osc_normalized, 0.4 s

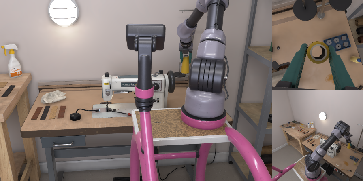R 929 -208 261, 42 -17 -89, -37 -93 0, 41. Camera -789 279 822, 91 -9 -40, -10 -100 0

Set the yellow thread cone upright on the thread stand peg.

[0.270, 0.045, 0.110, -0.003, 0.009, 0.042, 0.07]
